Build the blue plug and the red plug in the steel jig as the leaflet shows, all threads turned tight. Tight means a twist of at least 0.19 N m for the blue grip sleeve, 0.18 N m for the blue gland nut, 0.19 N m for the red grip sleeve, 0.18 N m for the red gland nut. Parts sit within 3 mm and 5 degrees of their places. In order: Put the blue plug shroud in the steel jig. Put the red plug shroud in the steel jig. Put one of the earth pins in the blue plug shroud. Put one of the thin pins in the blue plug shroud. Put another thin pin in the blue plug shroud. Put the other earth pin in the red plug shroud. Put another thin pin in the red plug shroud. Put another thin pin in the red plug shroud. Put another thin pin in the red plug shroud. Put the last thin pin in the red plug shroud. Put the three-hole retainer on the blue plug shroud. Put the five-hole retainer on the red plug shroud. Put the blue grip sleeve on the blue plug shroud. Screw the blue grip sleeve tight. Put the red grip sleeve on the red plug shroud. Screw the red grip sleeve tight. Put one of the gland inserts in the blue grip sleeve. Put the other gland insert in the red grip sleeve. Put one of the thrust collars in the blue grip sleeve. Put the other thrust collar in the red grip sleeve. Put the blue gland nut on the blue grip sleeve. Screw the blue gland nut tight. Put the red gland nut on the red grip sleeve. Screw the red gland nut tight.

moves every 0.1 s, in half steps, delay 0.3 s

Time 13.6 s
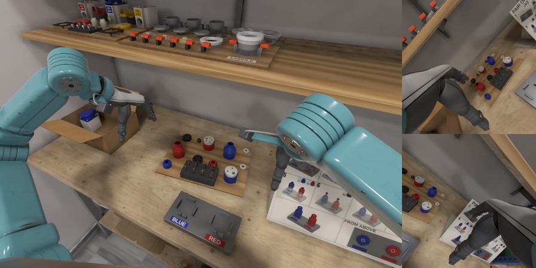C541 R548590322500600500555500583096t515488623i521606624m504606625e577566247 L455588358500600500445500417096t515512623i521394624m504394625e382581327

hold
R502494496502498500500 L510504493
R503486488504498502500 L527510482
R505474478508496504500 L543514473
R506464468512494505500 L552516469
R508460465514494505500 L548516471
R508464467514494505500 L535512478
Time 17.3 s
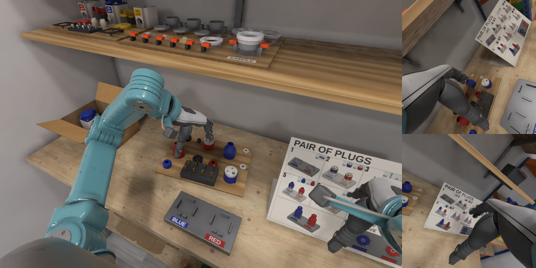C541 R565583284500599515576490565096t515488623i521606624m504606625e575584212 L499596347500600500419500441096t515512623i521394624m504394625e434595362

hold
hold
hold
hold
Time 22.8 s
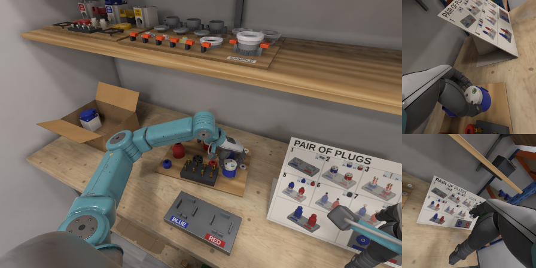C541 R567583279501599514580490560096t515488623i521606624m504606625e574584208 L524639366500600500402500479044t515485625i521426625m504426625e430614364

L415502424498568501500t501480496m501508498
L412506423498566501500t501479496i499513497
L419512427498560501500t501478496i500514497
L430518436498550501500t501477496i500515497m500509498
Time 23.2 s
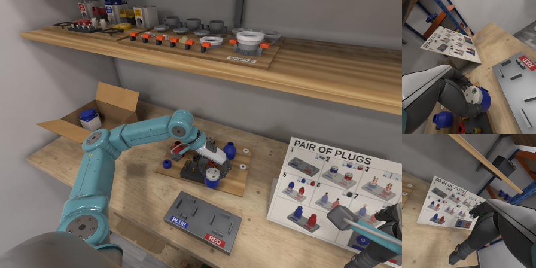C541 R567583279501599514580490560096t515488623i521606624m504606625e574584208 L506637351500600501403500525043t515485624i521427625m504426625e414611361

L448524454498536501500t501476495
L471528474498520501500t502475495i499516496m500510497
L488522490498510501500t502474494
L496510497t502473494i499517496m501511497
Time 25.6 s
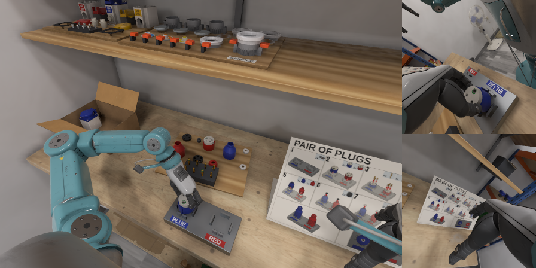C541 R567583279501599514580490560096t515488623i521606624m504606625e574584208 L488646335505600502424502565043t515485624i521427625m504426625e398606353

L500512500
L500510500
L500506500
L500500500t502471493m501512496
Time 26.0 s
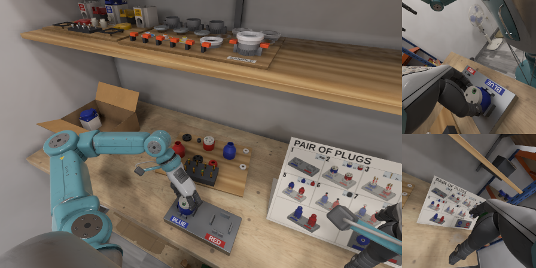C541 R567583279501599514580490560096t515488623i521606624m504606625e574584208 L488649335504600502424502565043t515485624i521427625m504426625e398606353

Lt502469492i499519495
hold
hold
hold
hold
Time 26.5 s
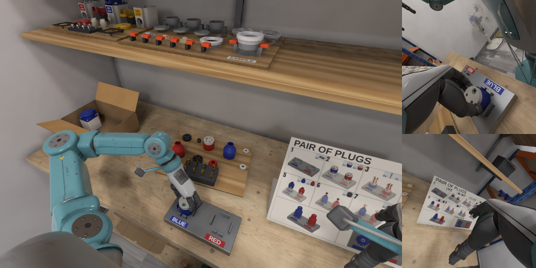C541 R567583279501599514580490560096t515488623i521606624m504606625e574584208 L488649335504600502424502565043t515484624i521427626m504426625e398606353

L501500502t502475495i499515497m501510497
Lt501490499i500506499m500504499
Lt500501500i500499500m500499500
Lt500501500i500499500
Lt500501500i500499500m500498500
L500496500t500502500i500498500m500498500
L501480502t500504500i500494500m500495500
L502464508500498500500t500502500i500495500m500496500
L508462534500494500500t500505500i500492500m500492500
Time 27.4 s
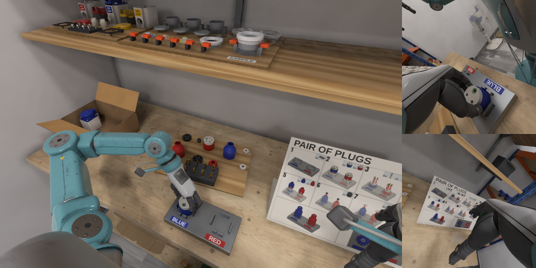C541 R567583279501599514580490560096t515488623i521606624m504606625e574584208 L488649335504600502424502565048t515487624i521424626m504424625e398606353

L517470565500488500500t500505500i500493500m500492500
L522482589498482501500t500504500
L525490599498478501500
L526498601498478501500
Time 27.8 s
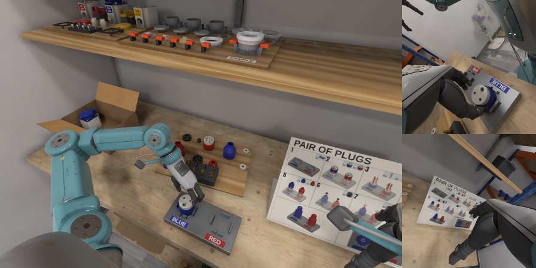C541 R567583279501599515580490560096t515488623i521606624m504606625e574584208 L490642342505600502421502562062t515492625i521415626m504415625e401607355

L527502603501476502500
L528504605501476502500
L527504603501474502500
L527504603501474502500
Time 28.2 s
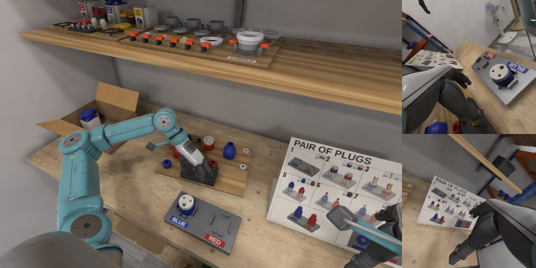C541 R567583279501599514580490560096t515488623i521606624m504606625e574584208 L495641363503600501412502548066t515494625i521413626m504413625e408610358

L527504603501474502500
L527506603501474502500
L527506603501476502500e565504514
L527508603501476502500e573498513
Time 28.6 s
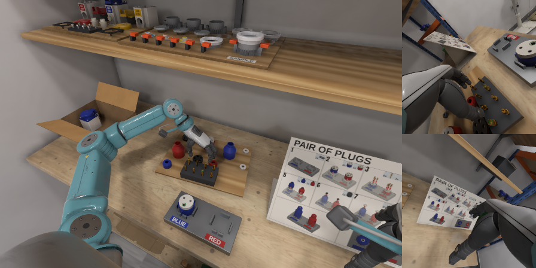C541 R567583279501599514580490560096t515488623i521606624m504606625e574584208 L501642385502600500405502531066t515494625i521413626m504413625e419614362

L527510603503478501500e583496510
L522514589503482501500e581490506
L518514572503486501500
L513514549503490501500
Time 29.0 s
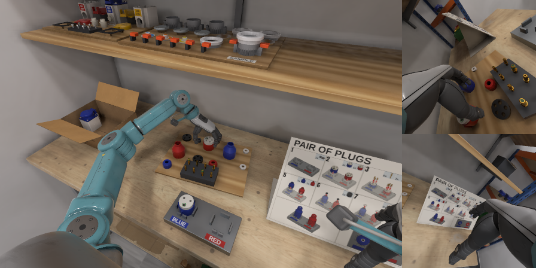C541 R567583279501599514580490560096t515488623i521606624m504606625e574584208 L507643406501600500401501515066t515494625i521413626m504413625e435615365

L508514530503494501500
L503510514
hold
L501500502
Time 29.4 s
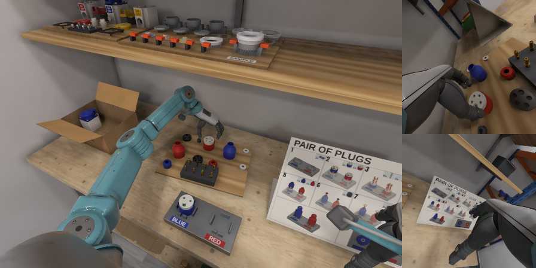C541 R567583279501599514580490560096t515488623i521606624m504606625e574584208 L509647417500600500400500507066t515494625i521413626m504413625e447612365

hold
hold
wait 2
L500508500
L499518498
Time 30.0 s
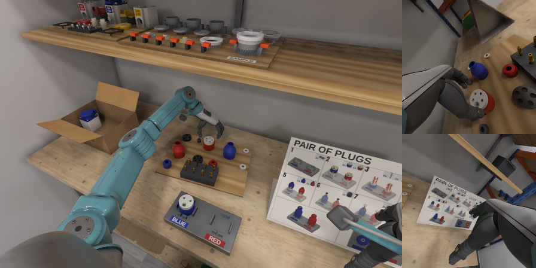C541 R567583279501599514580490560096t515488623i521606624m504606625e574584208 L510647418500600501400500507066t515494625i521413626m504413625e448612364

L499526498
L500528500t500497500i500502500m500503500
L501524502t500495500i500504500m500505500
L500518500t500495500
Lt500495500i500504500m500505500
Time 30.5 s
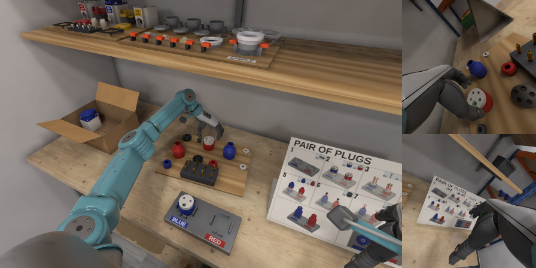C541 R567583279501599514580490560096t515488623i521606624m504606625e574584208 L510651417500600501400500507065t515494625i521413626m504413625e447615365

L500502500t500496500i500505500m500505500
Lt500496500m500505500
Lt500496500i500505500m500505500
Lt500496500i500505500m500505500
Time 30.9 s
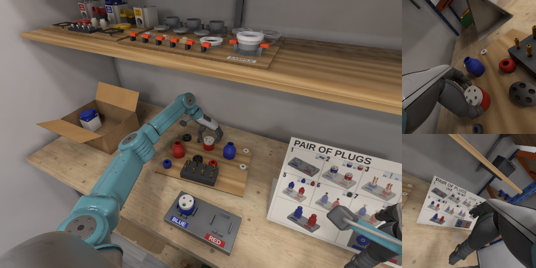C541 R567583279501599514580490560096t515488623i521606624m504606625e574584208 L510654417500600501400500507054t516488625i521418626m504419625e446616364

Lt500496500i500506500m500505500
Lt500494499i500504499m500502499
Lt501480496i500511497m501506498
Lt502467491i499519495m501510497
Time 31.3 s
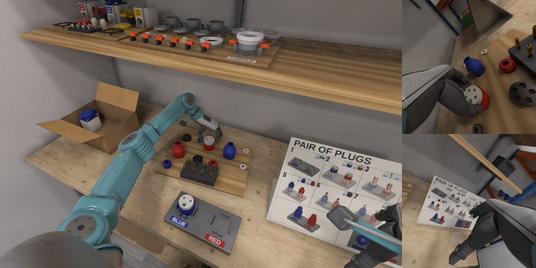C541 R567583279501599514580490560096t515488623i521606624m504606625e574584208 L510654417500600501400500507046t516485625i521424626m504424626e447616364

Lt503464489i499522494m501512496
Lt503463489i499524494m500515496
L499490498498496501500t503464489
L499470498498492501500
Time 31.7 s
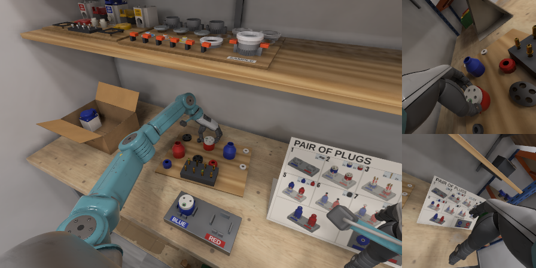C541 R567583279501599514580490560096t515488623i521606624m504606625e574584208 L510654417500600501400500507043t516483624i521425625m504424625e447616364

L501448484500484500500
L505434462500472500500
L504438437500462500500
L507450416499456498500
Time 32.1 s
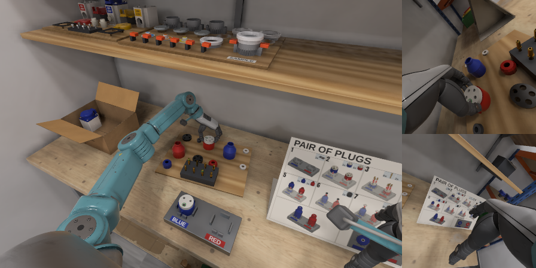C541 R567583279501599514580490560096t515488623i521606624m504606625e574584208 L510650417500600500400500503042t515483624i522426625m503425626e444614365

L510466399499450498500
L511478392499446498500
L511486387497442499500e470486495
L512490385497440499500
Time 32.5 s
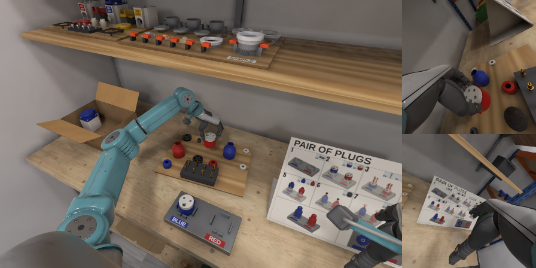C541 R567583279501599514580490560096t515488623i521606624m504606625e574584208 L511638403500600501403500475042t516483624i522426625m503425626e427613364

L513492386498438501500
L513494386498438501500
L513494386497438499500
L513494386497438499500e599482506
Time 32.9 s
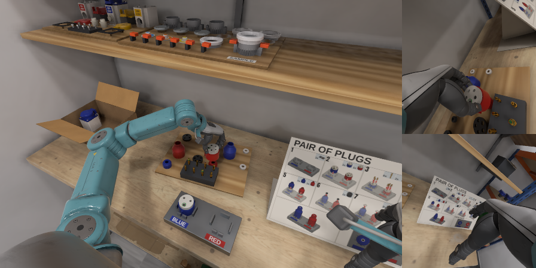C541 R567583279501599514580490560096t515488623i521606624m504606625e574584208 L512636379500600501422500437042t516483624i522426625m503425626e426612364

L513494388498440501500e607452500
L513496393498446501500e597406488
L511498396499448503500
L507502398499448503500
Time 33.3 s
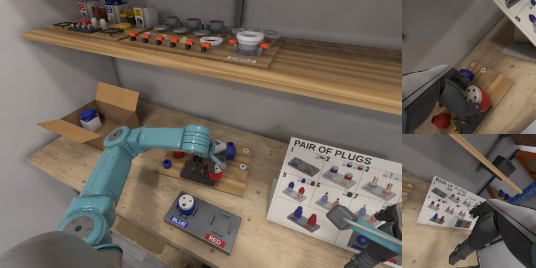C541 R567583279501599514580490560096t515488623i521606624m504606625e574584208 L514634356501600500457500410042t516483624i522426625m503425626e444607365

L509512397500450500500e599404444
L508524409500456500500e589424440
L506532428500464500500e572448446
L504536458498476501500e544468462
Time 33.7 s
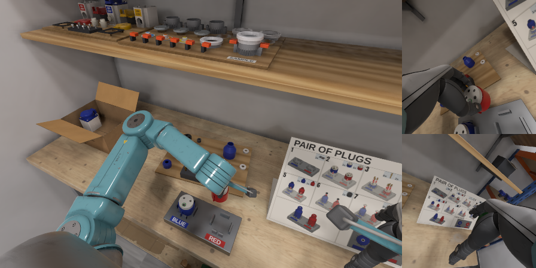C541 R567583279501599514580490560096t515488623i521606624m504606625e573584208 L516635334500600500493500400042t516483624i522426625m503425626e464586356

L503530483497488499500e521480476
L500518496e504490491
hold
L500500500
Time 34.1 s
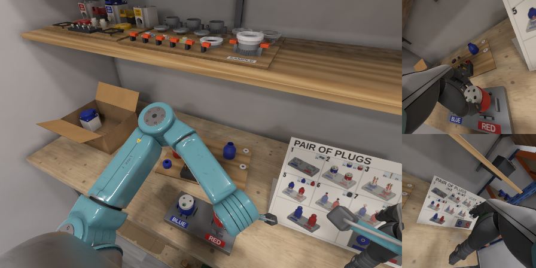C541 R567583279501599514580490560096t515488623i521606624m504606625e574584208 L517642322500600501516501401042t516483624i522426625m503425626e475578348

L501498502500500500500
hold
hold
hold
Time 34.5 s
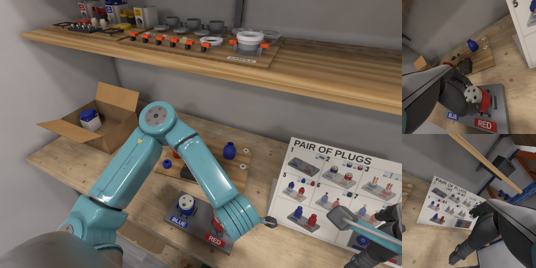C541 R567583279501599514580490560096t515488623i521606624m504606625e574584208 L517643321500600500516500401042t516483624i522426625m503425626e475577347

L500500500499500503500
L500502500501502506500e505492493
L502506499e507486487
L502508499e504486489
L500508500e501490493
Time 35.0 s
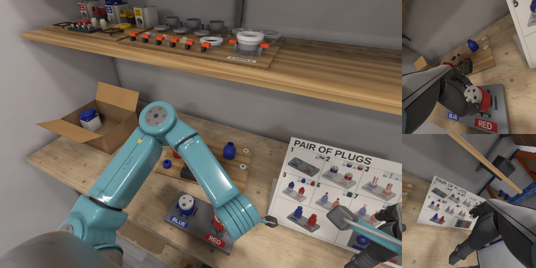C541 R567583279501599514580490560096t515488623i521606624m504606625e574584208 L517643321498600500516501401042t516483624i522426625m503425626e475577347

L498506501e500488491
L500504500e500486491
L500504500e500488491
L500506500e501490493
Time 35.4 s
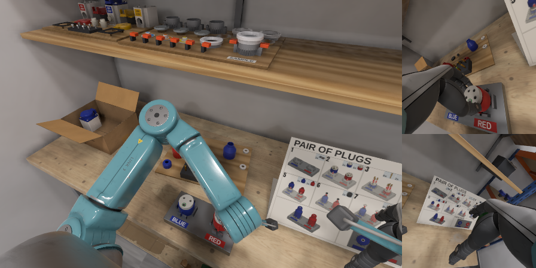C541 R567583279501599514580490560096t515488623i521606624m504606625e574584208 L517645321497600501516501401042t516483624i522426625m503425626e476574345

L500508500e503492492
L500510500e504494494
L500512500e504498496
L500512500e504498496
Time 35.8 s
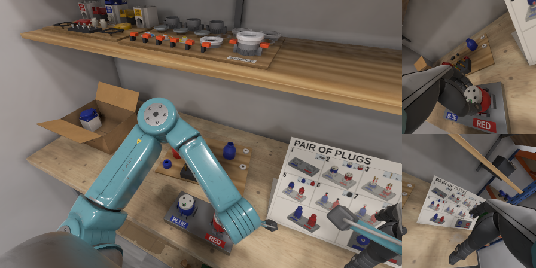C541 R567583279501599514580490560096t515488623i521606624m504606625e574584208 L517646321497600501516501401042t515483624i522426625m503425626e476572343

L500512500e504496494
L500510500e504496494
Le503498496
L500502500
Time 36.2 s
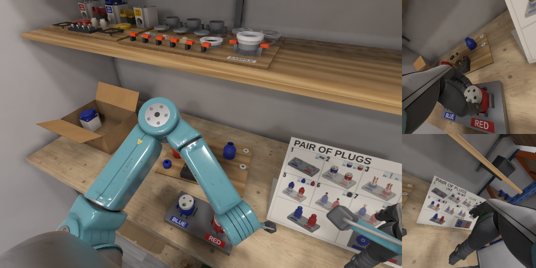C541 R567583279501599514580490560096t515488623i521606624m504606625e574584208 L517649321497600501516501401042t515483624i522426625m503425626e477571342

hold
hold
Lt502481496i499512498m501508498
Lt501500500i500501500m500501500
Lt500501500i500499500m500499500
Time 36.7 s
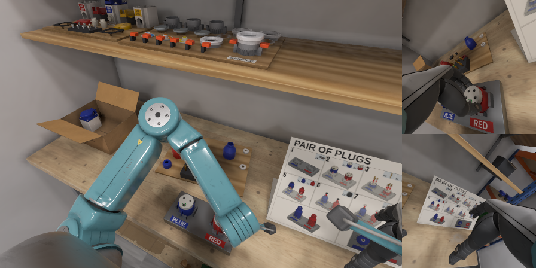C541 R567583279501599514580490560096t515488623i521606624m504606625e574584208 L517649321497600501516501401045t516485624i522424626m503425626e477571342

Lt500501500i500499500m500498500
Lt500501500i500498500m500497500
L500498500t500502500i500498500m500497500
L500486500t500507500i500491500m500493500
L497470504t500508500i499490500m501493500
L493462517t500505500i499494500
L488464535499500498500t500501500
L486476543498500496500i500501500
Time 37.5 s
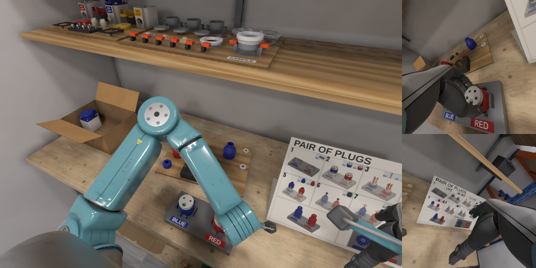C541 R567583279501599514580490560096t515488623i521606624m504606625e574584208 L517646322497600501516501401059t515491624i522416626m503417626e475569342

L486488543t500499500
L489498532501500497500
L494504519
L497504508
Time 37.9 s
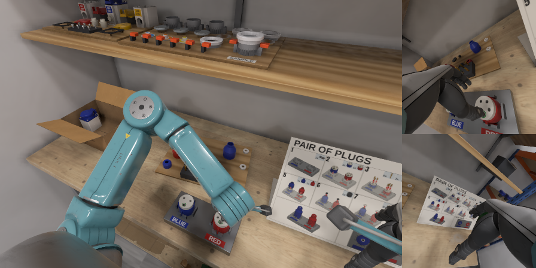C541 R567583279501599514580490560096t515488623i521606624m504606625e574584208 L514641329499600500516500401062t515492624i521415626m504415626e466569347

L499502503
hold
hold
Li500499500m500501499
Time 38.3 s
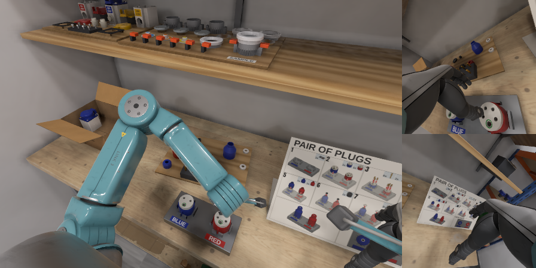C541 R567583279501599514580490560096t515488623i521606624m504606625e574584208 L514642332500600500516500401062t515492624i521415626m504415626e464570348

Lt500505501i499494501m500511496
Lt500512500i497487500m501531481
Lt500517499i495484499m501536463
Lt500515498i495487497m501526459
Li498493498m501511474
Li499497499
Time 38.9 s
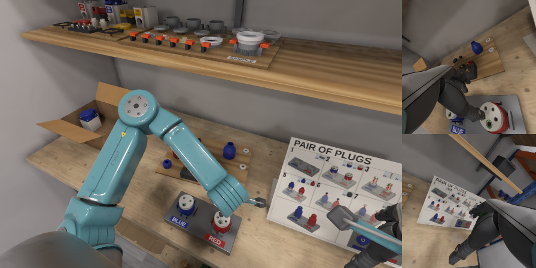C541 R567583279501599514580490560096t515488623i521606624m504606625e574584208 L514642332500600500516500401064t515503625i518402626m505446605e464570348

Lm501501494
Lm500500495
hold
hold
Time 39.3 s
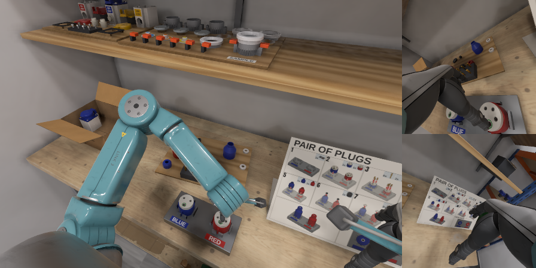C541 R567583279501599514580490560096t515488623i521606624m504606625e574584208 L514642332500600500516500401071t515512623i516394624m506457578e464570348

L497490508500506500500t500495502i500511502
L496480513500512500500t500489502i500517502
L493480521500516500500t500488501i500515501
L491488527500518500500t500489500i500511500
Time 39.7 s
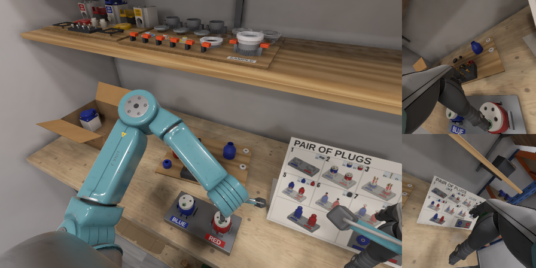C541 R567583279501599514580490560096t515488623i521606624m504606625e574584208 L514641333500600500514500401069t515511623i516397625m506457574e463569349

L490494530500520500500i500511500e454506516
L488496530500520500500i500511500e453508514
L488498530500520500500t500497499i500511500e454512516
L489500532500522500500t500491500i500512500
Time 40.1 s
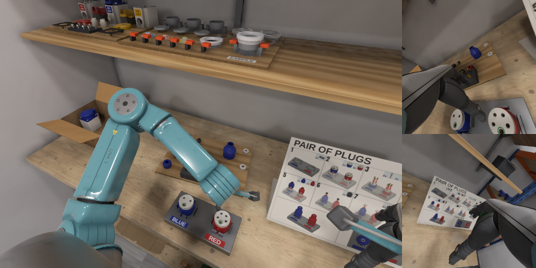C541 R567583279501599514580490560096t515488623i521606624m504606625e574584208 L512638338500600500501500400045t515496626i516416626m506457574e455570352

L491500531500522500500t500489500i500511500
L490502530500522500500t500491500i500506500
L490502530500522500500t500490500i500504500
L488502530500524500500t500490500
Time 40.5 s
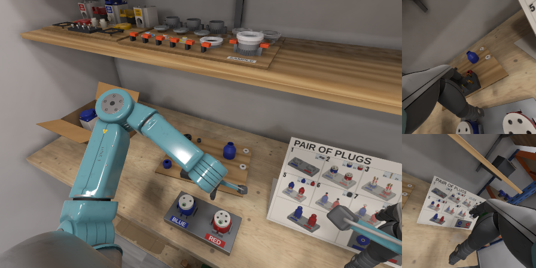C541 R566583279501599515580490560096t515488623i521606624m504606625e574584208 L510638344500600500486500401030t515489625i516431626m506457574e445574356

L488502530500524500500t500488500i499501500e452542515
L490504530500522500500t500496499i500505499e454548516
L491504531500522500500t501488497i502513496m500500497e453540510
L491504531502522499500t500497500i500499500m500499500
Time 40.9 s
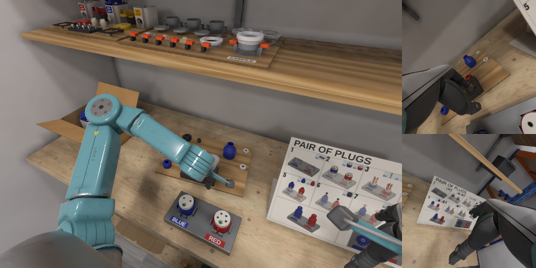C541 R567583279501599515580490560096t515488623i521606624m504606625e574584208 L508638351500600500469500405016t515477625i516434626m506457574e434580359

L488504530502522499500m500500501
L488504530500522500500e457542504
L491506531500522500500e459542503
L490506530500522500500
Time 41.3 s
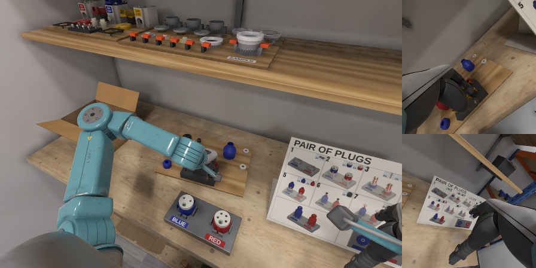C541 R567583279501599514580490560096t515488623i521606624m504606625e574585208 L506639357500600500454500411009t516471624i516437625m506456574e425588361

L490506530500520500500
L490508530500520500500
L490512530500520500500
L489514528500518500500
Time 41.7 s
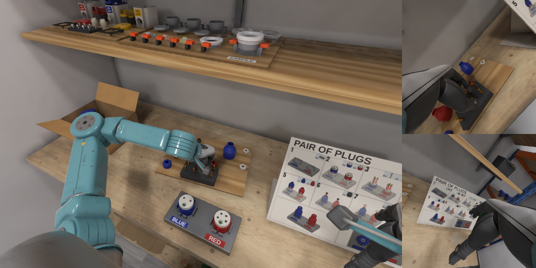C541 R567583279501599514580490560096t515488623i521606624m504606625e574584208 L504640364500600500441500419011t516472625i516435626m506457575e417596360

L493516521500514500500
L496516515500512500500
L497510508
hold
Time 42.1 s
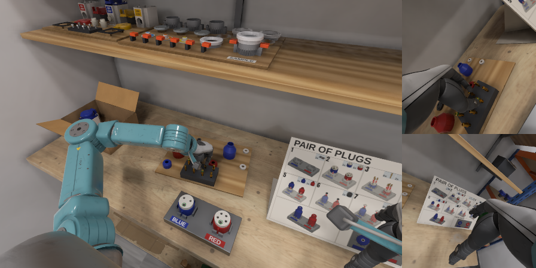C541 R567583279501599514580490560096t515488623i521606624m504606625e574584208 L502643369500600500431500428011t516472625i516435626m506457575e412601359

hold
hold
hold
hold
hold
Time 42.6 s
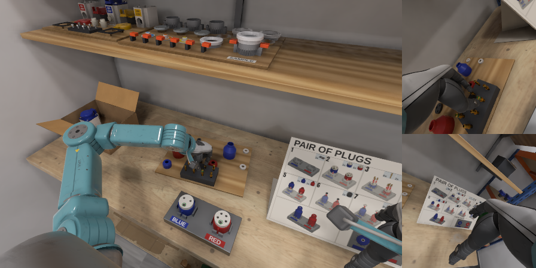C541 R567583279501599514580490560096t515488623i521606624m504606625e574584208 L501644370500600500429500430011t516472625i516435626m506457575e411602359

L501508497
L501518497
L500526500
L500526500t500496500i500503500
L500522500t500494500i500505500
L500516500t499494500i500506500
Lt499494500i500506500
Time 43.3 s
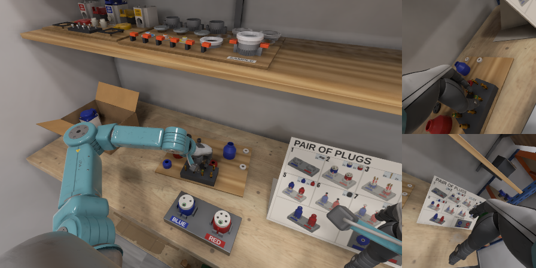C541 R567583279501599514580490560096t515488623i521606624m504606625e574584208 L501648370500600500429500430011t516472625i516435626m506457575e411603359

Lt500495500i501506500
Lt500495500i501506500
Lt500497499i500504499
Lt501493497i501507497m500500498
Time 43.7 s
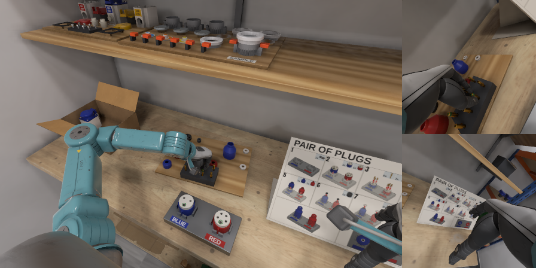C541 R567583279501599514580490560096t515488623i521606624m504606625e574584208 L501651370500600500429500430001t515465625i516441626m506457575e411604359

Lt501489496i501510496m500500497
Lt501488496i502510496m500500497
Lt501489496m500500497
Li502510496m500500497
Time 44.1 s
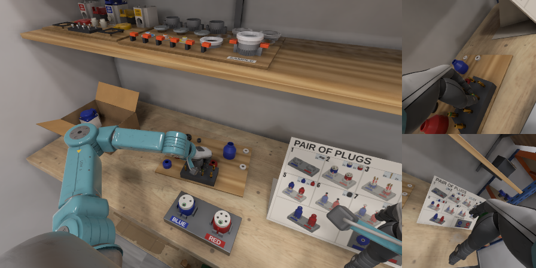C541 R567583279501599514580490560096t515488623i521606624m504606625e574584208 L501651370500600500429500430000t515464625i516443626m506457573e411604359

Lm500500497
hold
L500492500t501490497m500500497
L500478500
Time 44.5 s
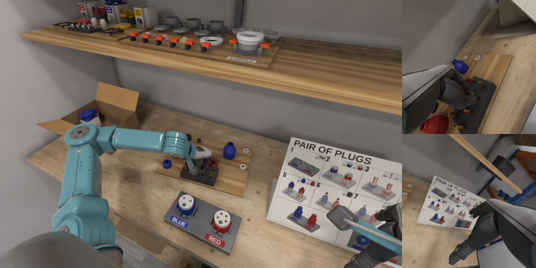C541 R567583279501599514580490560096t515488623i521606624m504606625e574584208 L501651370500600500429500430000t515463624i516443625m506456569e411604359

L500460500m500500497
L500444500
L496436487500514500500m500500497
L487440464500536500500
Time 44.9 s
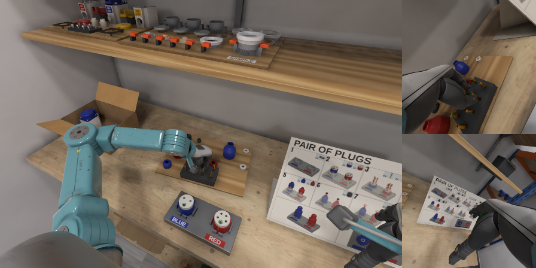C541 R567583279501599514580490560096t515488623i521606624m504606625e574584208 L501646370500600500429500430000t515463624i516443625m506456566e411603359

L480452447500554500500
L478466442500560500500m500499499
L479476439500560500500
L479482439498560501500
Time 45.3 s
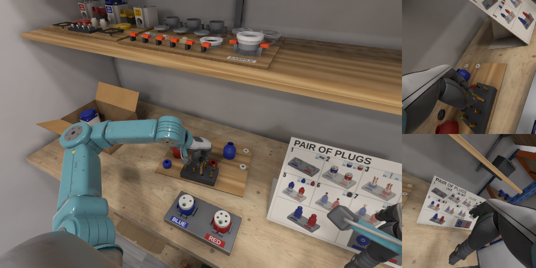C541 R567583279501599514580490560096t515488623i521606624m504606625e574584208 L499634364500600501415500447000t515463624i516443625m506456563e407603358

L479486439498560501500
L477488440498560501500
L477490440498560501500
L478490437498560501500
